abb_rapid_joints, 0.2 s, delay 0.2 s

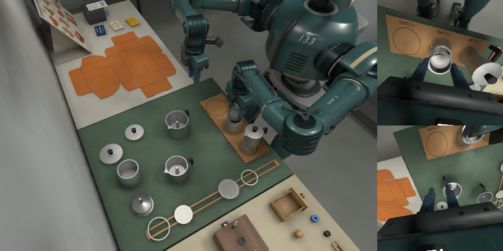R joints 90 39 -75 113 -85 103 -105, 399 -132 1024, 0 0 -100, 0 100 0, 26. L joints 93 15 -102 122 87 -79 106, 287 5 906, 0 0 -100, 1 100 0, 54. Torso joints 384. Base. Camera 750 447 1674, -28 -50 -82, -87 49 0
T_ROB_R: MoveAbsJ [89.5,38.8,-75.4,112.9,-84.5,103.4,-105.3], vmax, fine, tool0;
T_ROB_R: g_MoveTo 26.2;
T_ROB_L: MoveAbsJ [93.3,15.4,-101.8,122.2,87.0,-78.9,106.0], vmax, fine, tool0;
T_ROB_L: g_MoveTo 53.7;
Set_torso [383.7];
Set_base [0.0,0.0,0.0];

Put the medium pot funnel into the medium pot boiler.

T_ROB_R: MoveAbsJ [89.6,38.7,-75.4,112.9,-84.5,103.4,-105.2], vmax, fine, tool0;
T_ROB_L: MoveAbsJ [92.2,15.9,-101.8,121.0,88.5,-78.7,104.1], vmax, fine, tool0;
T_ROB_L: g_MoveTo 45.8;
